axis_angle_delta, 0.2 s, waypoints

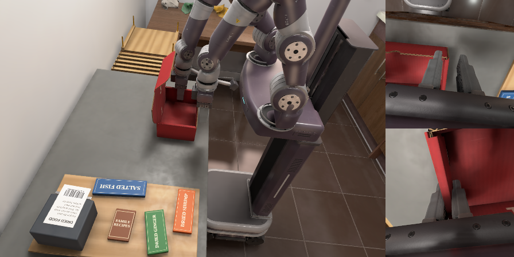R 392 -59 920, 0 -3 -100, 2 100 -3, 13. L 298 164 1018, -7 4 -100, 9 100 3, 27. Base. Camera 375 850 1636, -5 -71 -71, -99 -5 11

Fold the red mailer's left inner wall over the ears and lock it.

right position: -0.1 0.8 -0.2; rotation: -0.31 0.31 0.90 1.4; gripper: 0.7
left position: -1.5 0.6 0.2; rotation: -0.52 0.85 0.01 3.7
base: 0.0 0.0 0.0
